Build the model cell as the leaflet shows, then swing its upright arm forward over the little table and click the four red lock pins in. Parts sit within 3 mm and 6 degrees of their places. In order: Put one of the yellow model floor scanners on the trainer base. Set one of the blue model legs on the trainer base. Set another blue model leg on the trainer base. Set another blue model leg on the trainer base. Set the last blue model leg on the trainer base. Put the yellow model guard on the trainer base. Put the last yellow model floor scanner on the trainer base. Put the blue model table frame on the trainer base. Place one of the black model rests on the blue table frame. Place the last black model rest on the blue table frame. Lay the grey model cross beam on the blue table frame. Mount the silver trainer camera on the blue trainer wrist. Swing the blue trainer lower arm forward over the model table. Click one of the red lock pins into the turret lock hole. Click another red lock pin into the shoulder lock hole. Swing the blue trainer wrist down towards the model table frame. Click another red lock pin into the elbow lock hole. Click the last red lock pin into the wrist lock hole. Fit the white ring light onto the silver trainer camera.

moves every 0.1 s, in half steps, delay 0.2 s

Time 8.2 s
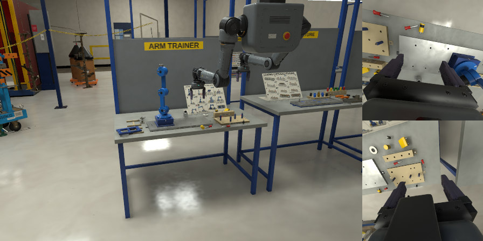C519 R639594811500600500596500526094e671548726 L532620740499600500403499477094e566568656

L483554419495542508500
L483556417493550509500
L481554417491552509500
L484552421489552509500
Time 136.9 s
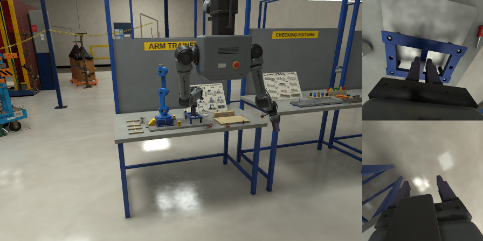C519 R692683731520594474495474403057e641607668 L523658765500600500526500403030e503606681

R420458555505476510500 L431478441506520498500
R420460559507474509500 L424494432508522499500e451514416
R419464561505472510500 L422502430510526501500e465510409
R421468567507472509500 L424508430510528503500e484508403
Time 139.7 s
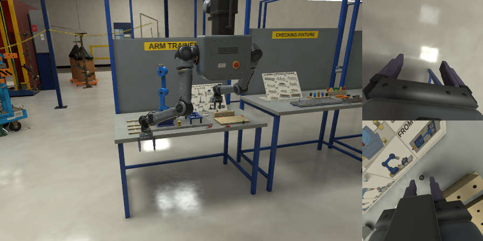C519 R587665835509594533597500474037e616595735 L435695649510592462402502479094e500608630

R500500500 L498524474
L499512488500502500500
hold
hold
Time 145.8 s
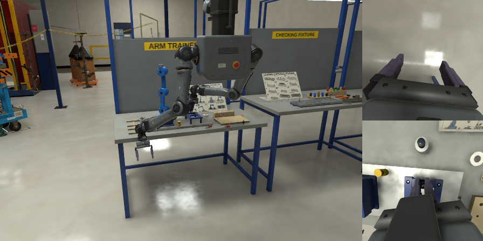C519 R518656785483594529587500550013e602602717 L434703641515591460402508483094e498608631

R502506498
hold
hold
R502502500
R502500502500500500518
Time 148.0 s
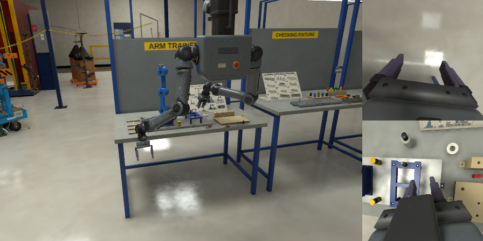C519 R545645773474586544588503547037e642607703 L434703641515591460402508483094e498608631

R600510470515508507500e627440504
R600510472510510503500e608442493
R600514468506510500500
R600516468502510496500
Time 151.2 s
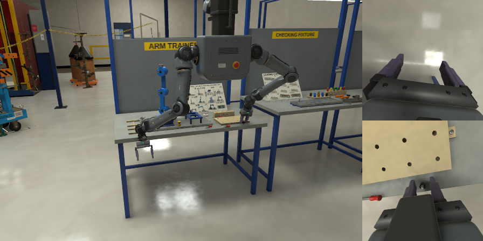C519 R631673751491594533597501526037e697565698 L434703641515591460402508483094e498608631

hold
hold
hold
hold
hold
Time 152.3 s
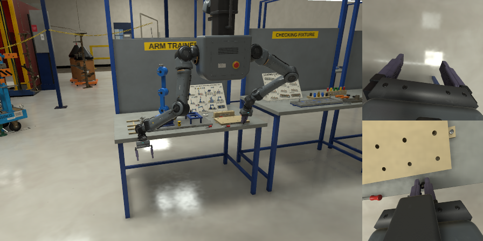C519 R631672751491594533597501526013e698563699 L434703641515591460402508483094e498608631

R533462533504496496500
R552474552506494494500
R557486556507494493500
R550494548506494496500
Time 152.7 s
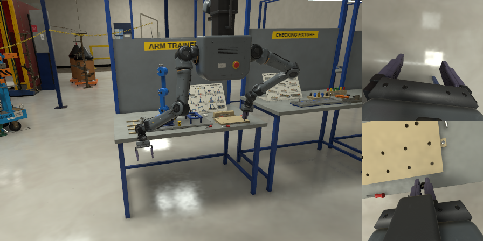C519 R636664756492593535596498528013e701554703 L434703641515591460402508483094e498608631

R535498533504498498500
R522498520
R509500509
hold
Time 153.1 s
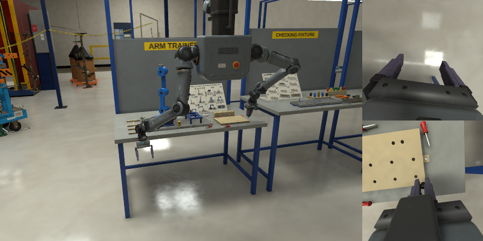C519 R646662765494592538595494531013e702550705 L434703641515591460402508483094e498608631

R500500500
hold
hold
B500503500
B500510500
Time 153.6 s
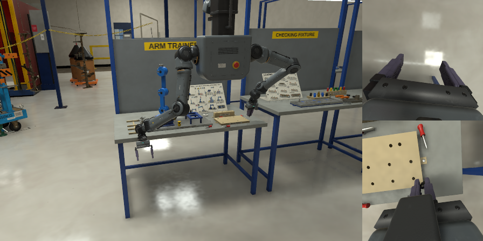C519 R646662766494592538595494531013e702550705 L434703641515591460402508483094e498608631

B500518500
B500526500
B500533500
B500539500
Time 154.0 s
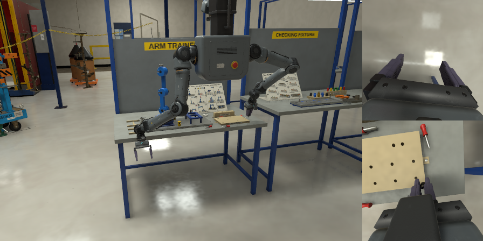C519 R642662765494592538595494531013e695550703 L429703639515591460402508483094e491608629

B500545500
B500551500
B500556500
B499560500
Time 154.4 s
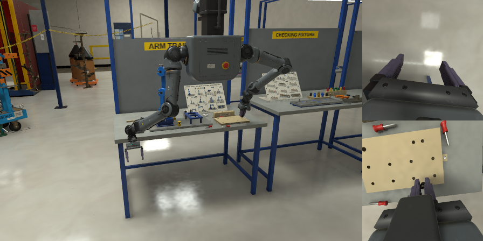C519 R624662760494592538595494531013e676550698 L412703634515591460402508483094e472608624

B499564500
B500567500
B500569500
B500570500
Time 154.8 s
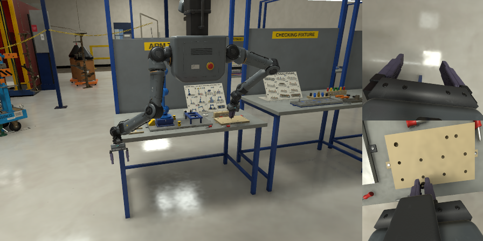C519 R598662753494592538595494531013e649550691 L385703627515591460402508483094e445608616

B500571500
B500571500
B499569500
B499567500
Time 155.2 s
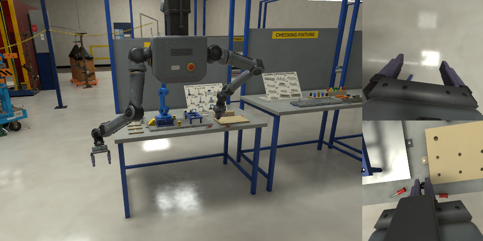C519 R568662744494592538595494531013e619550682 L355703619515591460402508483094e415608608

B500565500
B500562500
B500558500
B500553500
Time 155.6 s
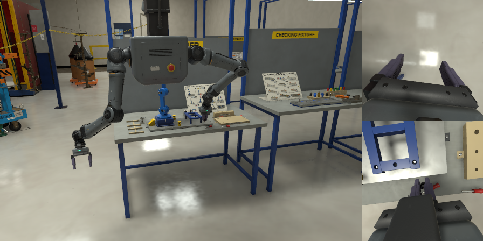C519 R539662736494592538595494531013e591550675 L327703611515591460402508483094e387608600

B500548500
B500542500
B500535500
B500528500
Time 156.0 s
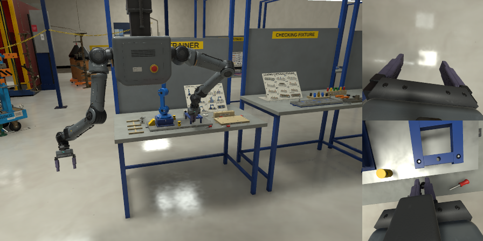C519 R517662730494592538595494531013e571550669 L304703605515591460402508483094e366608594

B500522500
B500514500
B500507500
hold
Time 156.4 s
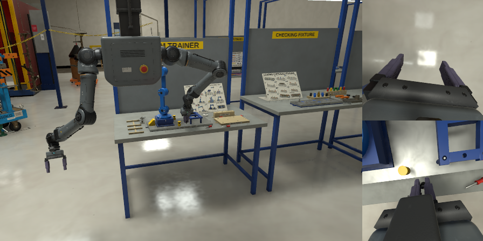C519 R507662728494592538595494531013e562550667 L294703602515591460402508483094e358608592

hold
hold
hold
R502490504
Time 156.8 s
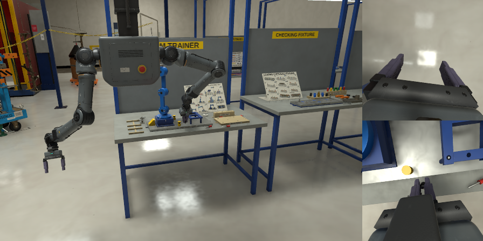C519 R505662727494592538595494531013e561550666 L293703602515591460402508483094e356608592

R509478509
R522462518498500500500
R532448528498502502500
R543438541496504504500
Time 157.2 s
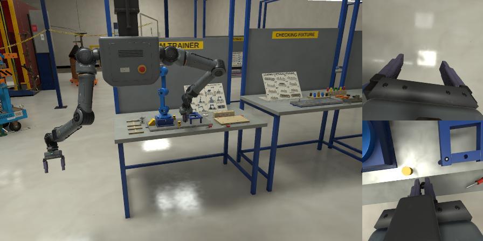C519 R507659728494592538595494531013e561545669 L293703601515591460402508483094e356608592

R552440548494504504500
R561456557494504502500
R563478559496504502500
R554510552496502504500
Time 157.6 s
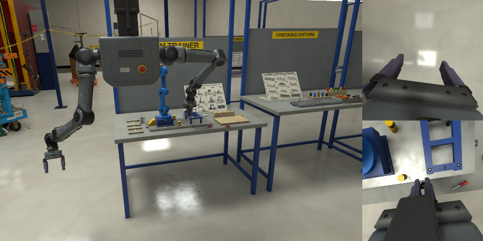C519 R517646738492593535596497528013e561528675 L293703602515591460402508483094e356608592

R543534539498502502500
R524538520
R509530507
R502516502500500500500
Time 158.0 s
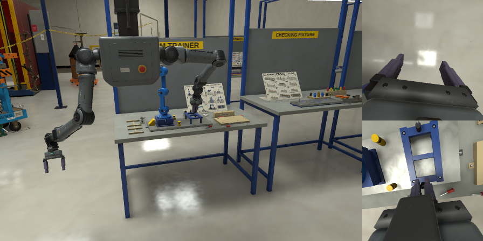C519 R528650748491594533596500526013e561539672 L293703601515591460402508483094e356608592

hold
hold
hold
hold
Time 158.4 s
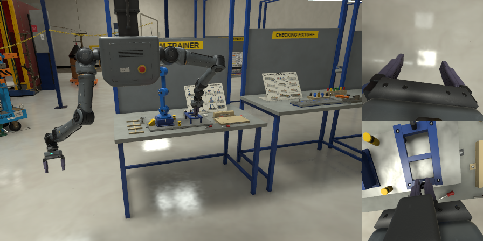C519 R528652749491594533596500526013e561542672 L293703601515591460402508483094e356608592

hold
R500506500
R500512500
R500516500
R500518500
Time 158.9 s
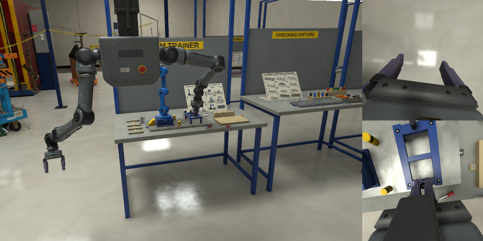C519 R528654749491594533596500526013e561543671 L293703601515591460402508483094e356608592

R500518498
R500516496498500500500
R500510498
hold
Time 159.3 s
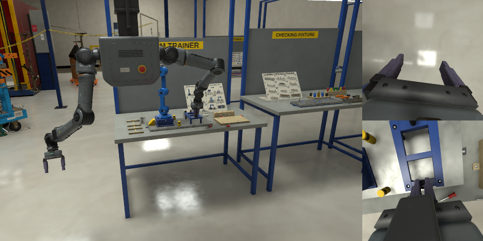C519 R528657748491594533596500526013e560548670 L293703601515591460402508483094e356608592

hold
hold
R500504498500500498518
hold
hold
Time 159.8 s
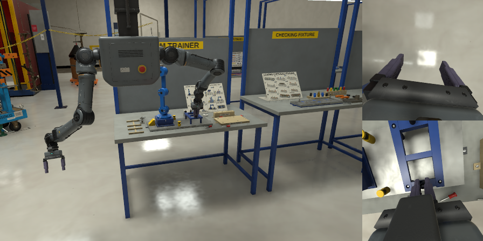C519 R528657748491594533596500526013e560548670 L293703602515591460402508483094e356608592

hold
hold
hold
R500494498
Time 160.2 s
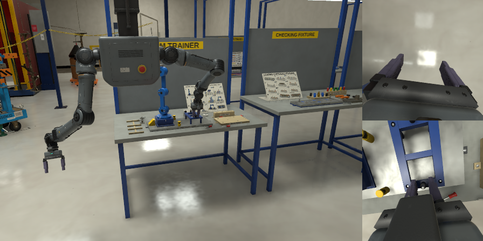C519 R528658748492594532596500526031e560548670 L293703601515591460402508483094e356608592

R502482494
R505464490500500502506
R507446485
R505446484
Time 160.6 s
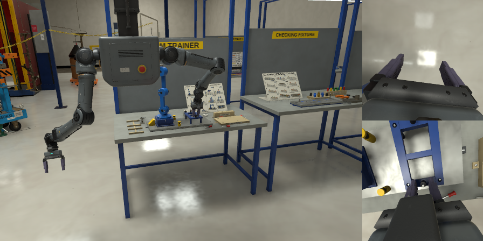C519 R528654747491594532596500526031e561541671 L293703601515591460402508483094e356608592

R501460488
R499478492
hold
R500498498
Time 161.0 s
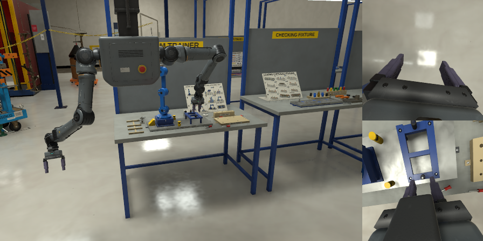C519 R529645744491594532596500526037e561524677 L293703602515591460402508483094e356608592

hold
hold
B497500500
B487503500
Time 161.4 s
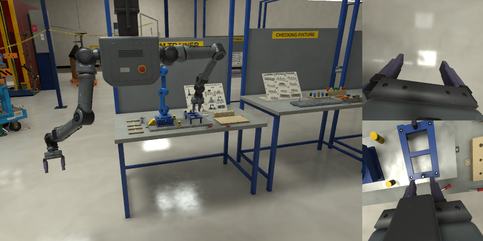C519 R529645744491594532596500526037e561523677 L293703601515591460402508483094e356608592

B474507500
B461511500
B451513500
B444515500
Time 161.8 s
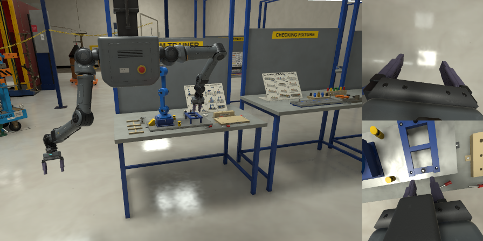C519 R529644734491594532596500526037e561523667 L293703592515591460402508483094e356608581

B442515501
B443515501
B447514500
B454512500
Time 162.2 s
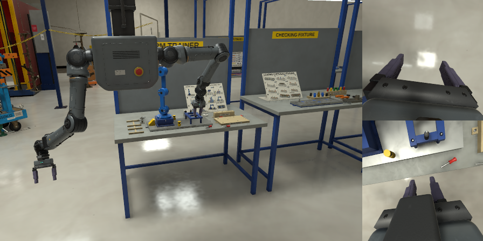C519 R529645711491594532596500527037e561523647 L293703568515590460402508482094e357608562

B464510500
B477506500
B490503501
B500502506
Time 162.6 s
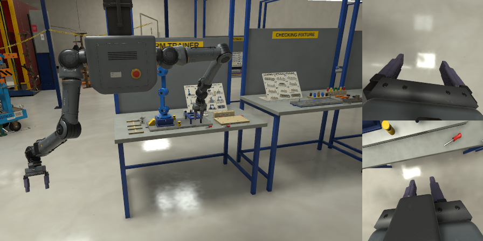C519 R529645691491594532596500527037e561523626 L293703548515590460402508482094e357608540

B503503517
B503506530
B502509543
B502511554
